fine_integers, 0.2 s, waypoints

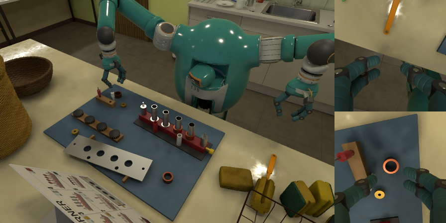R 238 -424 95, -1 2 -100, -92 38 2, 41, tips 0 -30 145, 12 28 146, -12 29 146. L 320 314 190, 0 0 -100, 3 -100 0, 32, tips 0 25 145, 12 -24 147, -12 -24 147. Base. Camera 970 66 683, -71 -21 -67, -31 95 2
23831,-42426,9516,-17460,26095,411,4097,0,-2955,14483,1152,2837,14638,-1151,2866,14617,31977,31434,18976,31410,513,31,3174,0,2489,14542,1151,-2392,14667,-1152,-2398,14656,0,0,0

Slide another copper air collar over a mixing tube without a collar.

23748,-42345,7409,-17382,26141,399,4121,0,-2930,14480,1152,2847,14632,-1152,2827,14610,31925,31437,19040,31412,513,47,3215,0,2500,14539,1151,-2428,14660,-1151,-2376,14650,0,17,-4
